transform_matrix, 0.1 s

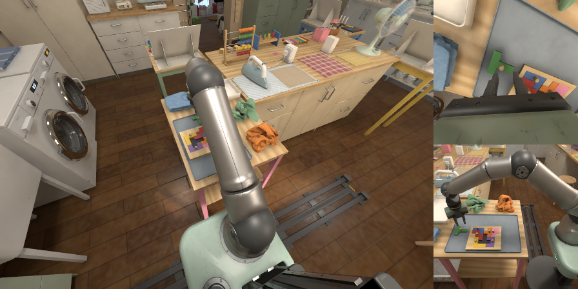R 675 -71 80, -1 0 -100, -89 -46 0, 32. Camera 1 120 683, 55 -25 -80, -41 -91 0
matrix: 0.462 -0.887 -0.007 0.675 -0.887 -0.462 0.002 -0.071 -0.005 0.005 -1.000 0.080; gripper: 0.032

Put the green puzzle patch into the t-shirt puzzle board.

matrix: 0.496 -0.868 -0.001 0.685 -0.868 -0.496 0.000 -0.071 -0.001 0.001 -1.000 0.072
